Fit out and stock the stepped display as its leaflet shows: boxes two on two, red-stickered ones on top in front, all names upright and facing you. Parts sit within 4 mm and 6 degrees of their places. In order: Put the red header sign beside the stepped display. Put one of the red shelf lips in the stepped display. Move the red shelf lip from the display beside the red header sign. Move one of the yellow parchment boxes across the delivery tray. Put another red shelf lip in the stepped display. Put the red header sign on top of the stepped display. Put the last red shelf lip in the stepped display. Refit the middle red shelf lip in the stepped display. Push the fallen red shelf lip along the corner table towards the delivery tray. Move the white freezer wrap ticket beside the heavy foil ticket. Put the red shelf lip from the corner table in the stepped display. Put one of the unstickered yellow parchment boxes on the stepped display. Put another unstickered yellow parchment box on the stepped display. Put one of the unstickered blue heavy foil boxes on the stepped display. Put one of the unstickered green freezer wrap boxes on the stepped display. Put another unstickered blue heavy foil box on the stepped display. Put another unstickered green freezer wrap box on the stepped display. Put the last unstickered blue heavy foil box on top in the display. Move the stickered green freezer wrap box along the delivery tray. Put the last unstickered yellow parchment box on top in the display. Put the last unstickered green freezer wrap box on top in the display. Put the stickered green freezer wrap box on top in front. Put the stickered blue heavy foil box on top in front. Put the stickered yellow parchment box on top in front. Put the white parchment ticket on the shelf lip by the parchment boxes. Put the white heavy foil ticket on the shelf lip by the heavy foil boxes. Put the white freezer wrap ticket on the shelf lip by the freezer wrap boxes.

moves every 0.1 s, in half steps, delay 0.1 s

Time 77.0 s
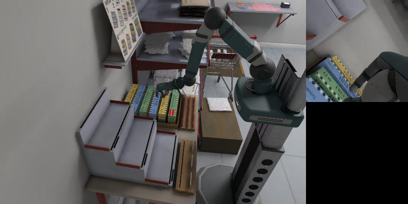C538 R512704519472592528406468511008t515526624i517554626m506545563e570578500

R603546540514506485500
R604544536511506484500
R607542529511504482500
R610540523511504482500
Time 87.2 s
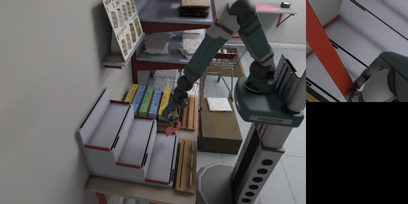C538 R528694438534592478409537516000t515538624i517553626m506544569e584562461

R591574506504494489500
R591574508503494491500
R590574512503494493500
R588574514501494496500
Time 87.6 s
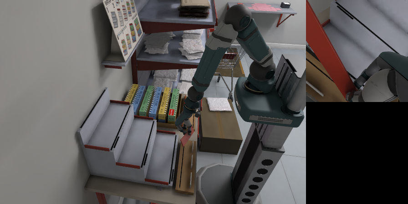C538 R548709440541589482411544513000t515538624i517553626m506544569e578567457

R588574516500494500500
R589574518498492502500
R589576520499492504500
R587578521497494507500
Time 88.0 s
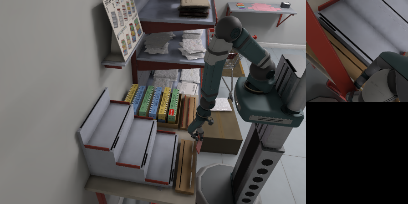C538 R566725443542589484410543508000t515538624i517553626m506544569e568580452

R583580521497494509500
R571578522497494509500
R559574520497496509500
R535562514
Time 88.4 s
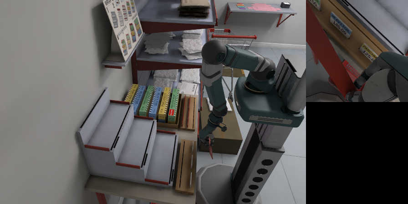C538 R582741448538591485408539503000t515538624i517553626m506544569e557604446

R518548507
R505528503500500502500
hold
hold
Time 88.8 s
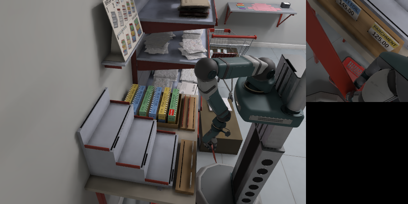C538 R585750449536592484407537503000t515538624i517553626m506544569e554614445

hold
R503516493498498502500
R505536485497496505500
R508556478495494507500t502504499
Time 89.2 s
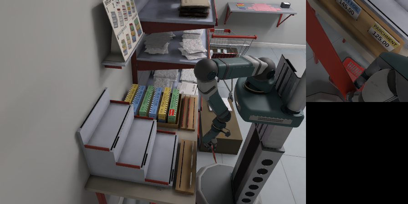C538 R586752448535592484407536502000t515538624i517553626m506544569e554618442

R509568474494492509500
R513572471492492512500
R513570471490492512500
R512558477492494510500
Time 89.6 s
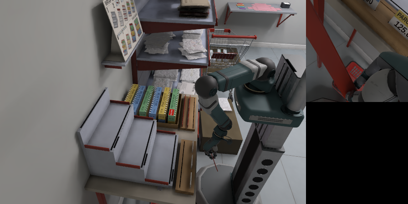C538 R587766443530594481405529495000t516538624i517553626m506544569e558637434

R509542484495494505500
R504522491
hold
hold
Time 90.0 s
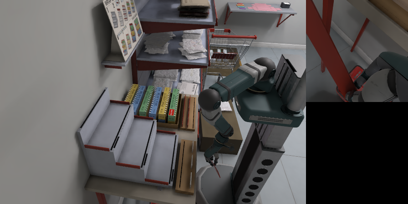C538 R589774440527594479404526491000t516538624i517553626m506544569e560644431

R500498502
hold
hold
R500482498
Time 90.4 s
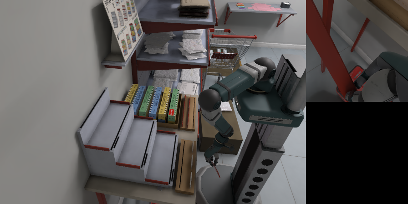C538 R589773440527594479404526491000t516538624i517553626m506544569e560644431

R499462496498502500500
R492438491498504500500
R485422486498504498500
R474408478497506496500
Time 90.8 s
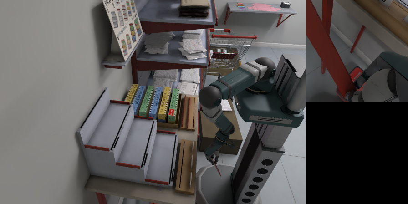C538 R588764439527594478404526492000t516538624i517553626m506544569e560632430

R464402472497508496500
R457400467497508494500
R455402465497510494500
R451402466497510496500
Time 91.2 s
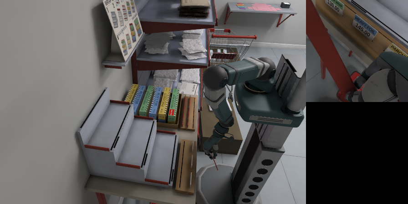C538 R580744433528592474404529497000t516538624i517553626m506544569e564604432

R449402467495510497500
R449404467496510499500
R447406467496510499500
R445408467494510501500
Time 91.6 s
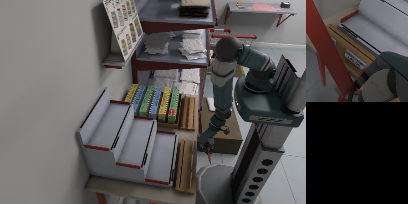C538 R570724426528591469405530503000t516538624i517553626m506544569e575578440

R441408468494510501500
R437412469493512505500
R431416470489512508500
R424424471486512515500
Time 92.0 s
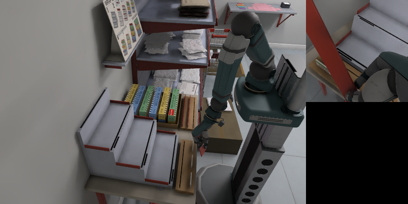C538 R557705419523590463405528509000t516538624i517553626m506544569e587563448

R414436475484512521500
R405458483479512530500
R400480488478514535500
R408508494478512536500
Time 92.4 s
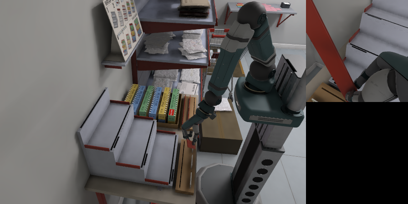C538 R538693414504587450402514515000t516538624i517553626m506544569e587562451

R419530501482510534500
R446540504488506525500
R469538506494504513500
R487524506497502507500
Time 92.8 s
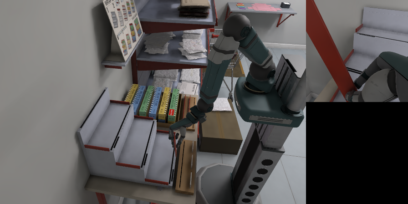C538 R523698413485580442402496520000t516538624i517553626m506544569e574574448

R497510505
hold
hold
R501512504496502503500
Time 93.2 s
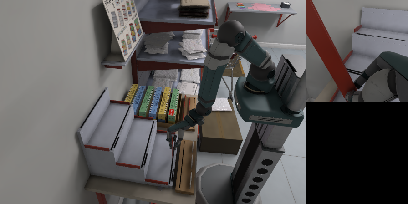C538 R522701413483579441402495521000t516538624i517553626m506544569e573576447

R499520506495502507500
R498520502495502505500
R499512494494502503500
R502504489
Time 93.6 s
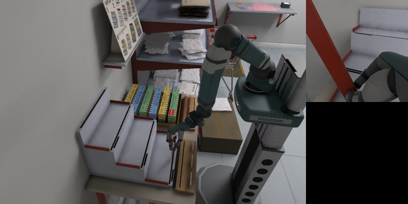C538 R521704414480577439403493523000t516538624i517553626m506544569e569581446

R502502489496500501500
R500500488496500501500
R500502488494500501500
R502502487
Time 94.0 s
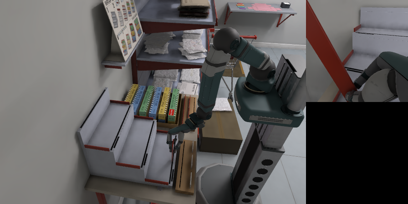C538 R521704411480575437403493523000t516538624i517553626m506544569e569582444

R502502487496500501500
R502500487494500501500
R502500489494500501500
R502502489494500501500
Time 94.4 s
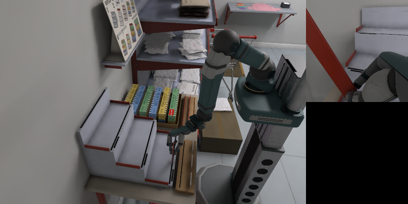C538 R522704408479572434403493523000t516538624i517553626m506544569e569583443

R502502489
R501500492
R499500496498500500500
R500500500
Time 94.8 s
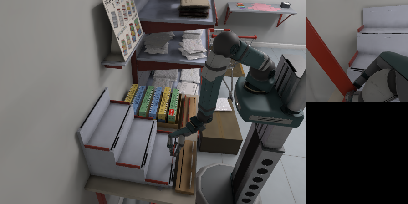C538 R522705406479571432403493523000t516538624i517553626m506544569e569584442

hold
R500500500
R497504496498500498500
R492510491496502499500
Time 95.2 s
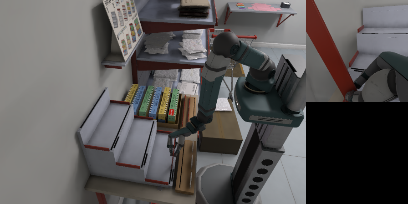C538 R522705406479570432403493523000t516538624i517553626m506544569e568585442

R492514489494502499500
R496512491
R500506502502500500500t500503499
R505498517506500499500
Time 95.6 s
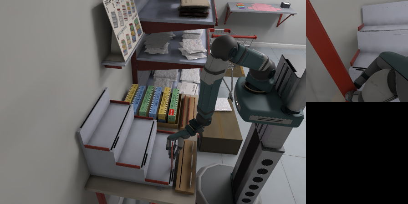C538 R521707404478568430403494524000t517538624i517553626m506544569e567587440

R506494531510500498500
R507494539513500496500
R506494542515500495500
R504494542515500495500
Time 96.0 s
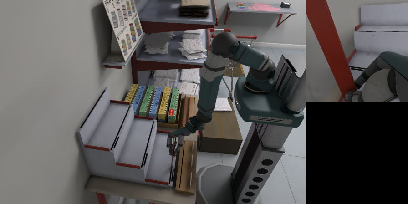C538 R522706411480574435403494524000t517538624i517553626m506544569e568583445

R502496542517500493500
R499498539517500491500
R498498533515500491500
R496500525511500494500
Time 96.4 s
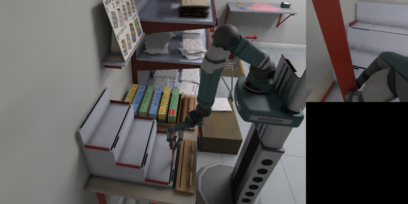C538 R522706419484581444403497523000t516538624i517553626m506544569e570578449

R499500514
R499500506
hold
hold
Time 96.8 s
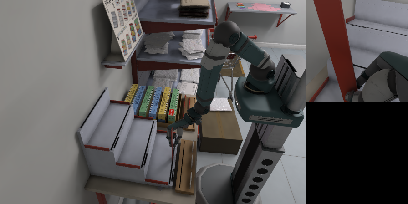C538 R522706422485584447403498523000t516538624i517553626m506544569e570577451

R502502500
R506506499
hold
R502502502
R502500512504500499500
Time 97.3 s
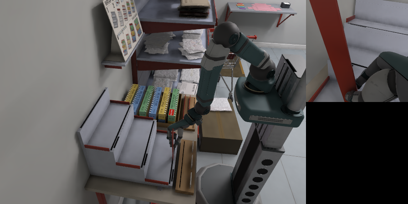C538 R523707422485583447403498523000t516538624i517553626m506544569e570578450

R502498522508500499500
R503498528509500496500
R502500532511500496500
R503502536511500496500
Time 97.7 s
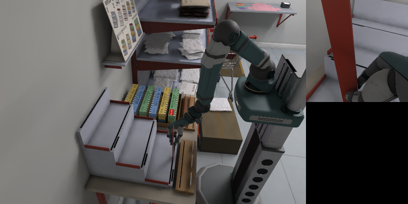C538 R523706426487586451403498523000t516538624i517553626m506544569e571576453

R502502534511500496500
R501504530509500496500
R500504524508500497500t498503499
R501504516
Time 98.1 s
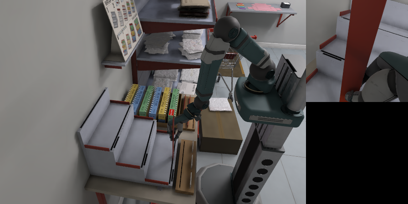C538 R524707433490590457402499522000t516538624i517553626m506544569e571574457

hold
hold
hold
Rt500502499i500498499
Rt501500500i500501500
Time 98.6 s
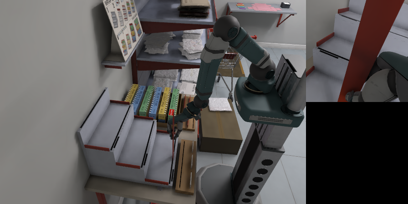C538 R524707434490590458403500522000t515537624i517553626m506544569e571574457

Rt500498500i500502500
Rt500496500i500504500
Rt500489500i499512499m500500501
Rt500487500i499516500m500500503
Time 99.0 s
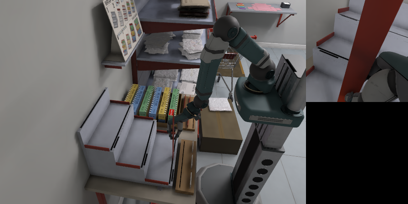C538 R524707434490590458403500522003t516532624i517558626m506544569e571574457

Rt500491500i499512500m500500502
Rt499496500m500500502
Rm500500502
Rm500500502
Rm500500502
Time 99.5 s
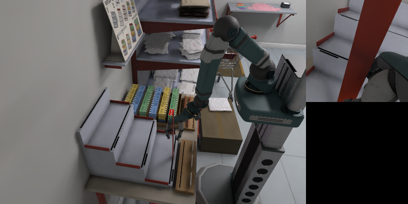C538 R524707434490590458403500522018t515523624i516570626m507544573e571574457

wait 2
R504494524506500499500
R507484550512500498500
R511466571520496496500
R510446575524490498500
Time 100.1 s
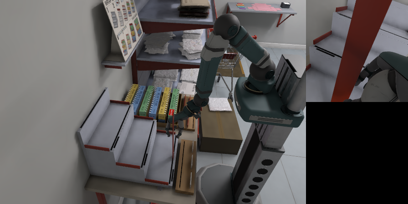C538 R525705441491592463402499522018t515523624i516570626m507544574e574569462

R501420551531478502500
R491398516534464506500
R484392489536454510500
R481396475535452512500
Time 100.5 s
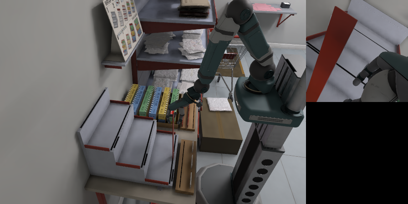C538 R525688449493598483400494502018t515523624i516570626m507544574e592555468

R484404468533452512500
R490410465532452510500
R497422464532452510500
R504432465532452510500
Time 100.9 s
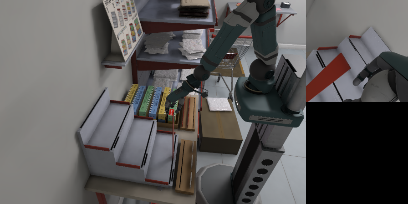C538 R522668444487599504406489466018t515523624i516570626m507544574e608549469

R510446464532452510500
R516456465532452508500
R522468465532452508500
R528480466532450508500
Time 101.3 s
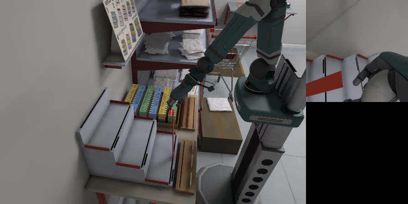C538 R524657438476595521425495435018t515523624i516570626m507544574e617547470

R533492468532450508500
R535500467532452506500
R531510468531452504500
R526520467529454505500
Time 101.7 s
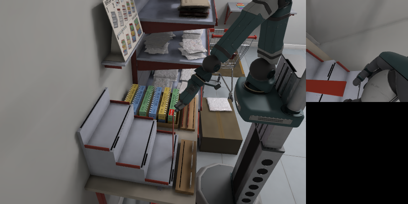C538 R529655432461587531452509413018t515523624i516570626m507544574e620546470

R510526468521466504500
R495526470513478502500
R492518479
hold
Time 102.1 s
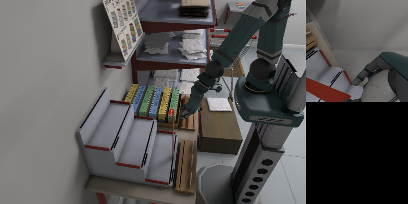C538 R530660427452581533472521406018t515523624i516570626m507544574e615547466

R502500498
hold
Rt499491500i504496500
Rt497476500i505484497
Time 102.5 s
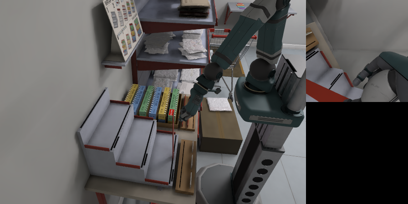C538 R530661426452581533472521406019t515523624i516570626m507544574e615547466

Rt496478501i504481495
Rt496483500i501482493
Rt497486498i499484492
Rt498489497i499488492
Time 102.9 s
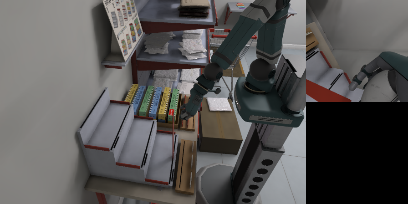C538 R530661426452581533472521406033t510498625i520548619m507544574e615547466

Rt499493498i500492494
hold
hold
hold
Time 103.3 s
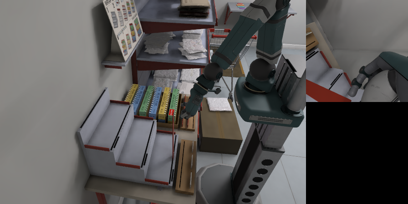C538 R530661426452581533472521406037t509489623i520538612m507544574e615547466

Rt514496499
hold
hold
hold
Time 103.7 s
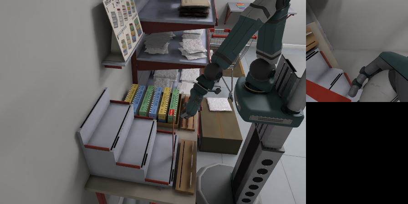C538 R530661426452581533472521406041t522485622i520538612m507544574e615547466

Rt501499500
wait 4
Rt497503501
hold
hold
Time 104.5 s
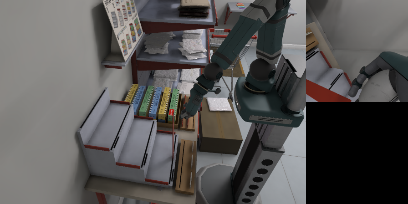C538 R530661426452581533472521406040t521486622i520538612m507544574e615547466

hold
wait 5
R491504497498500502500
R481508495499500506500
R472512493497500509500
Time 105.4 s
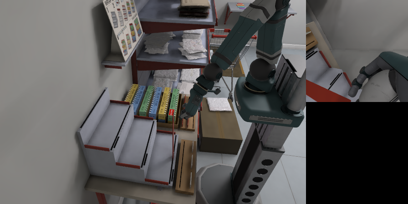C538 R528661425450581532472520406039t520487623i520538612m507544574e613548465

R472516493497500509500
R475516494497500509500
R475518496497500509500
R478520500499500506500
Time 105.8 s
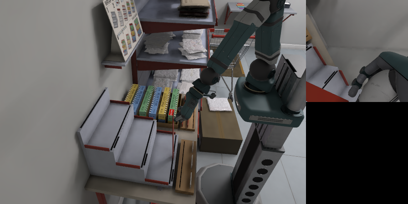C538 R523665424446578531471517406039t520487623i520538612m507544574e607550463

R480522502501500506500
R484520503
R489516504501500504500
R494510503
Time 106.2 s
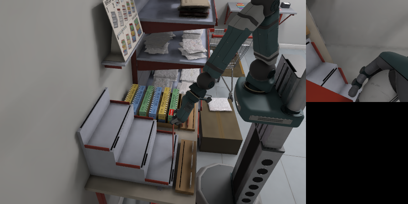C538 R519669425443576531470516406039t520487623i520538612m507544574e602552461

hold
R500500500
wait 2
R498500500
R496500503
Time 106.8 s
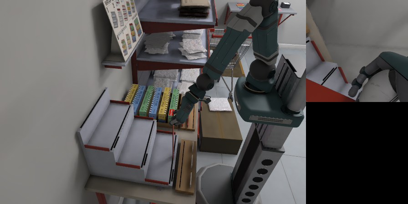C538 R519669425443576531470516406039t520487623i520538612m507544574e602552460

hold
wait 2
Rt498510502
Rt497518503
Rt498518503
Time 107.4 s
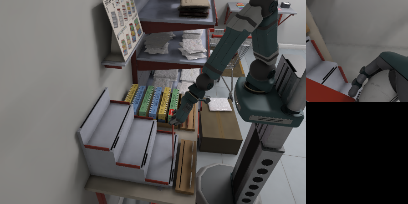C538 R518669425443576531470516406034t519491624i520538612m507544574e602552460

Rt498524501i500499498
Rt497526501i500496496
Rt496526500i500492494
Rt496526499i499491493
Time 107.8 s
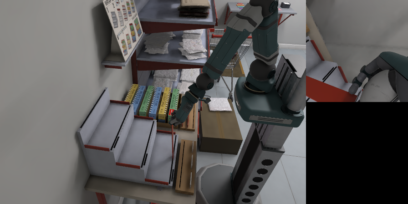C538 R518669425443576531470516406027t517501625i520544615m507544574e602552460

Rt498526499
Rt499525499i499491494
R498504500502498500500
hold
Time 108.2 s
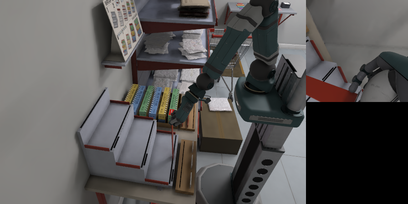C538 R518669425443576531470515406026t516504625i521547616m507544574e602552460

hold
Rt506498501i499493497
Rt509497501
Rt509502501i497493497
